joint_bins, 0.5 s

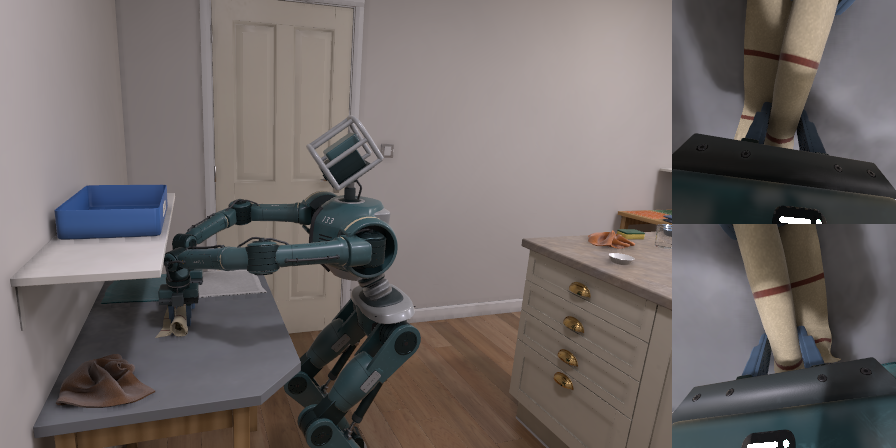R joints 89 23 -100 72 96 -75 -35, 556 -101 778, 2 10 -99, 99 -12 1, 36. L joints 91 6 -105 54 104 -75 -51, 573 22 777, -1 -9 -100, -99 13 0, 35. Torso joints 267. Base. Camera 565 1397 1426, -32 -92 -24, -95 32 4

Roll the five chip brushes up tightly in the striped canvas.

128 128 128 129 127 128 129 80 128 128 128 129 128 128 128 77 128 128 128 128
